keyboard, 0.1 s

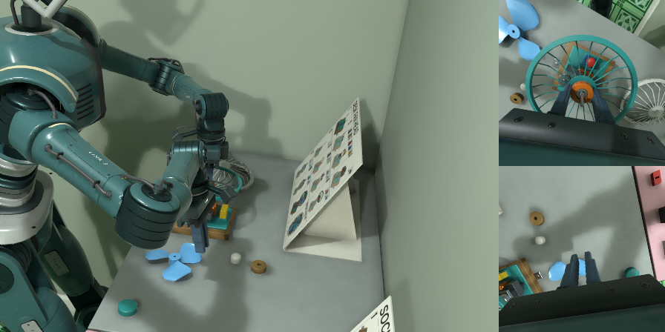R -41 770 1099, 17 98 -5, -27 0 -96, 13. L -44 765 1354, -1 100 0, -6 0 100, 38. Base. Camera 882, 4 46 89, 100 -8 0

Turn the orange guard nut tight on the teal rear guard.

L> w1 e12 x2
